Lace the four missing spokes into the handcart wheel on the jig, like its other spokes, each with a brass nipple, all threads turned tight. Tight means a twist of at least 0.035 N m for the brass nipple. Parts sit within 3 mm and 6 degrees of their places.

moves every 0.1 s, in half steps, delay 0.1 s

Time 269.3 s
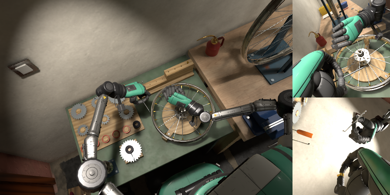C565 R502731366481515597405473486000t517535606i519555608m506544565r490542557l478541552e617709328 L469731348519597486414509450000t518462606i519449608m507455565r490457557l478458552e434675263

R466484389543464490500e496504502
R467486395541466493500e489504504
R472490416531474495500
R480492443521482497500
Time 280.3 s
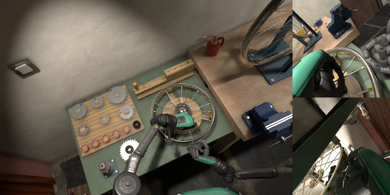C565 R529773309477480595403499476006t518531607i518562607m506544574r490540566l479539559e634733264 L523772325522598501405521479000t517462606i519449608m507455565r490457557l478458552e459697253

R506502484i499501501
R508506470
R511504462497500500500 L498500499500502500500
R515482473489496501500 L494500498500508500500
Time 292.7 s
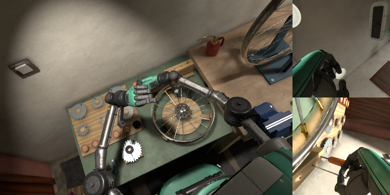C565 R461761390440550563428500431000t518538606i519551608m507544572r490540563l479539557e566713324 L490675326600496502503593537006t518468606i518438608m506457574r490460566l479461560e432705257

R502476501t500504498i501497498m500500497l501501498
R500462500t500503499m500500497r500501497l500501498
R501450498l500501498
R501444498r500501499l500500499
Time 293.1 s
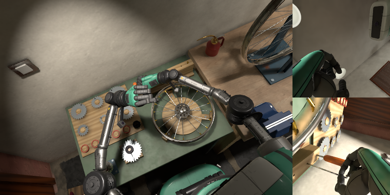C565 R461757390440550563428500431000t518538606i520551608m507544568r490540561l479540555e569710326 L490675326600496502503593537006t518468606i518438608m506457574r490460566l479461560e432705257

R502446501
R500466500
hold
R500500497m500500499
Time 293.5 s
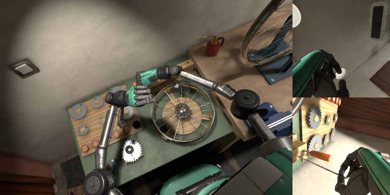C565 R461746390440550563428500431000t518538606i520551608m507544567r490541559l478540554e572704329 L491675326600496502503593537006t518468606i518438608m506457574r490460566l479461560e432705257

Rr500501499
Rt501503498
Rl500500499
R500498500499500502500
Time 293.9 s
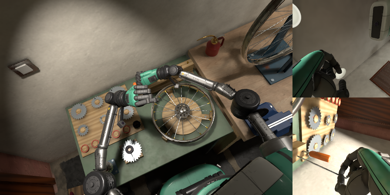C565 R461746390440550563428500431000t518538606i520551608m507544566r490542559l478540554e572704329 L490675326600496502503593537006t518468606i518438608m506457574r490460566l479461560e432705257

R501488498494504510500 L500496500498498509500
R504476493486510522500m500501499 L501492498497494516500
R509462489477516533500i500496498r500500499 L501490498497494519500
R512450484469518539500l500501499 L504490498496494520500
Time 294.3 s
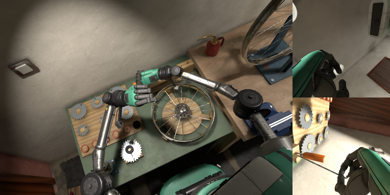C565 R462742389438548562425487435000t518538606i520551608m507544566r490542558l478540553e575706329 L490675326600503504496593535006t518468606i518438608m506457574r490460566l479461560e431703256

R515442479465518541500m500500499 L504492498496494520500
R517438475462516541500 L501492498496494517500
R519434469459512541500 L500494500498496511500
R524430463459506541500
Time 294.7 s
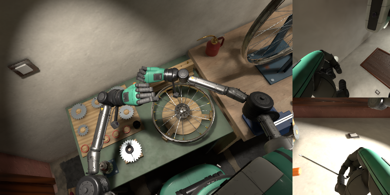C565 R465730384432545558427449454000t518538606i519551608m507545565r490542558l478541552e587713329 L491674326598517508481593532006t518468606i518438608m506457574r490460566l479461560e429698253

R529424457458498540500 L500500500500500500500
R533420452459490539500
R537418448463478537500
R541418443469470536500
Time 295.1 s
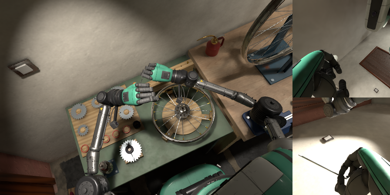C565 R471713374418539542448419473000t518538606i519551608m507545564r490542558l478541552e597720326 L491674327598518508481593532006t518468606i518438608m506457574r490460566l479461560e428697253

R541420440476464534500
R541424440481458534500
R539426439487454534500
R539430439490452533500
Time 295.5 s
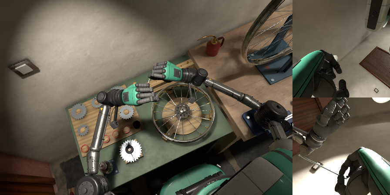C565 R479695360403521511477405478000t518538606i519551608m507545564r490542558l478541552e603724324 L491674326598518508481593532006t518468606i518438608m506457574r490460566l479461560e428697253

R538434440495448533500
R535438441500448534500
R534440442504448532500
R533444444506450529500
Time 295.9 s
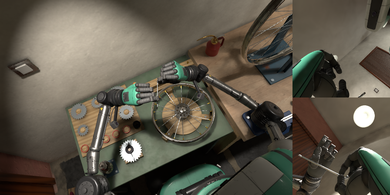C565 R488680345403497474509403479000t518538606i519551608m507545564r490542558l478541552e600725323 L491674327598518508481593532006t518468606i518438608m506457574r490460566l479461560e428697253

R525456456506460524500
R516470469504472517500
R507484482503484508500
R502494494
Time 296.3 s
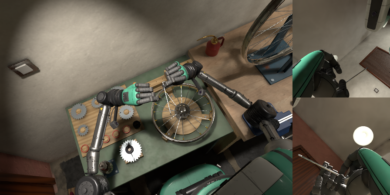C565 R493671336415485450529406480000t518538606i519551608m507545564r490542558l478541552e592724325 L491674327598518508481593532006t518468606i518438608m506457574r490460566l479461560e428697253

hold
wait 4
R498500499
R498498499
R498498499
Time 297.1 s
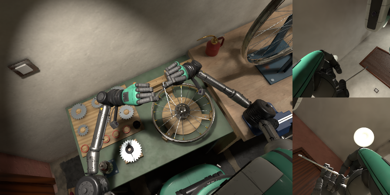C565 R493671336415485449529406480000t518538606i519551608m507545564r490542558l478541552e591723325 L491674327598518508481593532006t518468606i518438608m506457574r490460566l479461560e428697253

hold
hold
L506500500498502493500
L513502500496504489500
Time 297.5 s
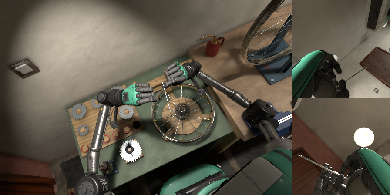C565 R493671336415485449529406480000t518538606i519551608m507545564r490542558l478541552e591723325 L491674327598517508481593532006t518468606i518438608m506457574r490460566l479461560e428697253

L514504502496506486500
L514502502495504488500
L510502501497502492500
hold
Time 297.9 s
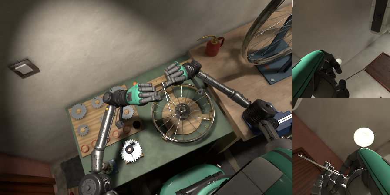C565 R493671336415485449529406480000t518538606i519551608m507545564r490542558l478541552e591723325 L494674327600509504490595529006t518468606i518438608m506457574r490460566l479461560e430701255

hold
hold
L513500500
L526500501
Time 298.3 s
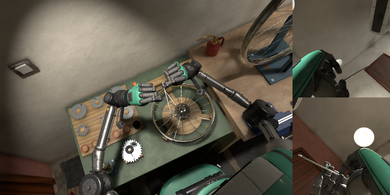C565 R493671336415485449529406480000t518538606i519551608m507545564r490542558l478541552e591723325 L494674327600507504492595529006t518468606i518438608m506457574r490460566l479461560e430701255

L526500501
L518500500
hold
hold
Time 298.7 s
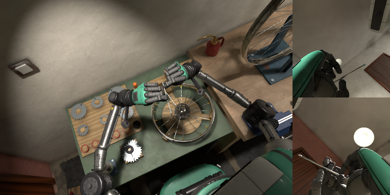C565 R493671336415485449529406480000t518538606i519551608m507545564r490542558l478541552e591723325 L499674327600507504492595529006t518468606i518438608m506457574r490460566l479461560e431702256

Lt500497500i500503500
Lt500495500i500506500
hold
Li501506499
Li501506499
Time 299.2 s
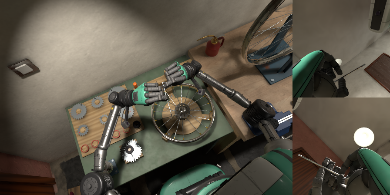C565 R493671336415485449529406480000t518538606i519551608m507545564r490542558l478541552e591723325 L499674327600507504492595529000t518464606i518442609m506457574r490460566l479461560e431702256

Lt500499500i501505499
Lt500498500i500504500
Lt500497500i500502500
Lt500496500
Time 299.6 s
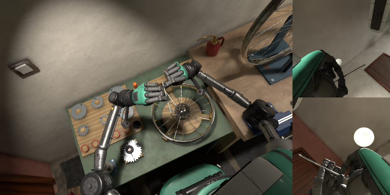C565 R493671336415485449529406480000t518538606i519551608m507545564r490542558l478541552e591723325 L499674327600507504492595529000t518463607i519448608m506457574r490460566l479461560e431702256

Lt500500499
Lt500499498i501503498r500500499l500500499
Lt500497498i501505497m500500497r500500497l500500497
hold
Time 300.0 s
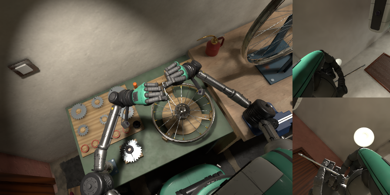C565 R493671336415485449529406480000t518538606i519551608m507545564r490542558l478541552e591723325 L499674327600507504492595529000t518462606i519448608m506457574r490460566l479461559e431702256

Lm500500497r500500497l501500497
Lm500500497r500500497l501499497
Lm500500497r500500497
Lm500500497r500500497l500499498
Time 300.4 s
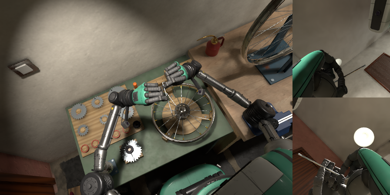C565 R493671336415485449529406480000t518538606i519551608m507545564r490542558l478541552e591723325 L499674327600507504492595529000t517462606i519449608m506457570r491460562l479461556e431702256

Ri501497498
Rt500501500i500499500 Lm500500497r499499498l500499498
Rt500499500i500501500
Rt500498500
Rt500497500i500502500 Lm500499499r500499499
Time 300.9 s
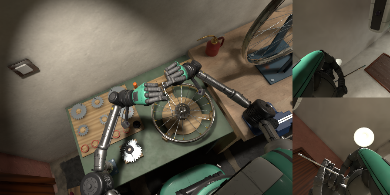C565 R493671336415485449529406480000t518538606i519551608m507545564r490542558l478541552e591723325 L499674327600507504492595529000t517462606i519449608m506457566r490460559l479459553e431702256

Rt500494500i499509500m500499503r500500502l500499502
Rt499489500i498514500m500499505r500500504l501499504
Rt499492500m500500506r500499503l500500503 Lr500498499
Rt500497500m500500506r500500502l500500503
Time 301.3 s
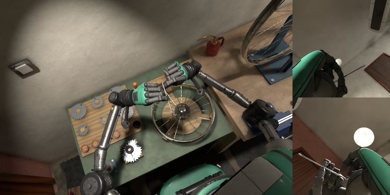C565 R493671336415485449529406480005t518531606i518559608m507544567r490542560l478540554e591723325 L499674327600507504492595529000t517462606i519449608m506456565r490459558l479459552e431702256

Rr500500502
Rm499500503
Rr500500502l500500502
R503500500r500500502
R510502503m500500501
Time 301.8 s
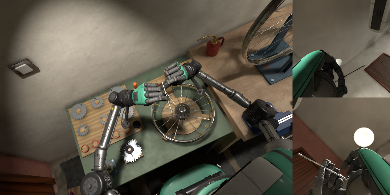C565 R493671336415485449529406480012t518528606i517566608m506544574r490542563l478540558e591723325 L499674327600507504492595529000t517462606i519449608m506456565r490457557l479459552e431702256

R521504513r500499502l501499502
R533506520
R539506525498502499500l501499501
R527506533491508492500
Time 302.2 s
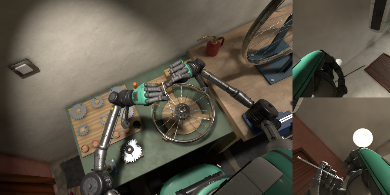C565 R498672339415485449529406480012t518528606i517566608m506544574r490541565l479539560e594723325 L499674327600507504492595529000t517462606i519449608m506456565r490457557l479459552e431702256

R511506546483516483500
R506516563475526473500
R512530579471532467500
R519544585468536467500
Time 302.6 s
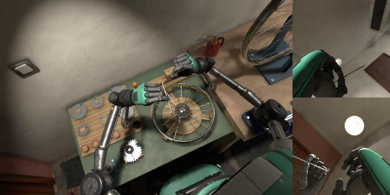C565 R501675351407492464512401491012t518528606i517566608m506544574r490541566l479539560e602723324 L499674327600507504492595529000t517462606i519449608m506456565r490457557l479459552e431702256

R525552585468540467500
R527560582469544468500
R529566580472544468500
R530570576472544468500
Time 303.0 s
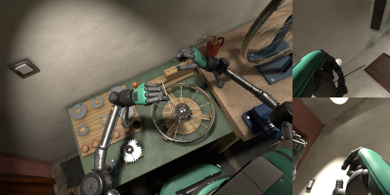C565 R506688371401511494488402515012t518528606i517566608m506544574r490541566l479539560e616722321 L499674327600507504492595529000t517462606i519449608m506456565r490457557l479459552e431702256

R530574573474546469500
R531578569475546471500
R530578566475548471500i500499499
R527580563476548469500
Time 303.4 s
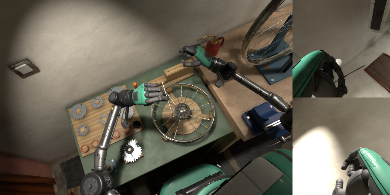C565 R513706388409535522476412540012t518528606i517566608m506544574r490541566l479539560e626721317 L499674327600507504492595529000t517462606i519449608m506456565r490457557l479459552e431702256

R527582560476548469500i500499500
R526580556478548468500
R522580554476546466500
R521578549473544467500
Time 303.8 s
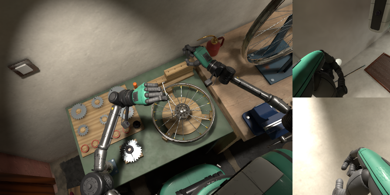C565 R520724402432560542475427563011t518528606i517565608m506544574r490541566l479539560e627721316 L499674327600507504492595529000t517462606i519449608m506456565r490457557l479459552e431702256

R519576545472542465500
R514570541469540463500e450482534
R511564536464536462500
R508558531460532463500
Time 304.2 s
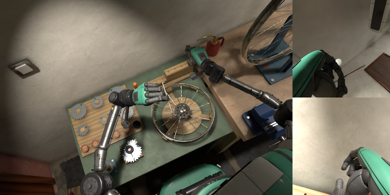C565 R525742412464583542481449584011t518528606i517565608m506544574r490541566l479539560e619719322 L499674327600507504492595529000t517462606i519449608m506456565r490457557l479459552e431702256

R506556526458530466500
R505546522454528471500
R503538518454526477500
R501528511462522483500
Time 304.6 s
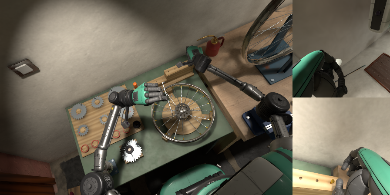C565 R527754416492598516493483598011t518528606i517565608m506544574r490541566l479539560e601714328 L499674327600507504492595529000t517462606i519449608m506456565r490457557l479459552e431702256

R500518506474516488500
R502508504487508494500
hold
hold
